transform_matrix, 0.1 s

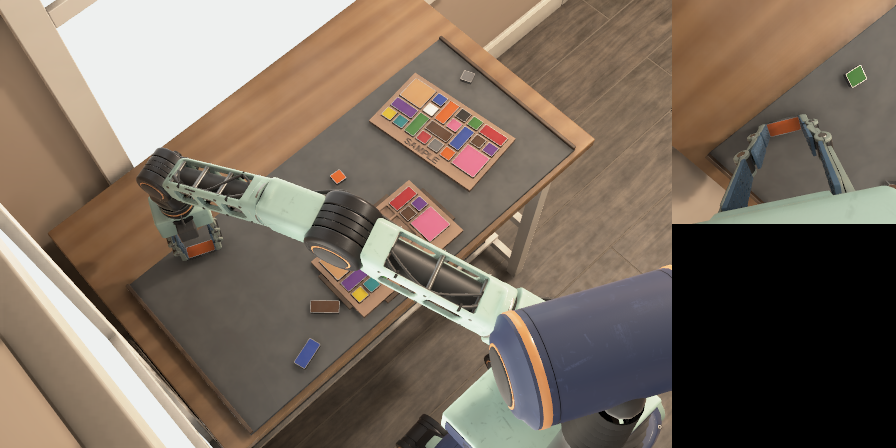R 657 257 39, 0 0 -100, -39 -92 0, 53. Base. Camera -90 438 1547, 36 -24 -90, -66 -75 -7
matrix: 0.921 -0.391 -0.002 0.657 -0.391 -0.921 0.003 0.257 -0.003 -0.002 -1.000 0.039; gripper: 0.053
base: 0.000 0.000 0.000

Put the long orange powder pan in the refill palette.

matrix: 0.903 -0.430 -0.002 0.651 -0.430 -0.903 0.003 0.250 -0.003 -0.002 -1.000 0.056; gripper: 0.047
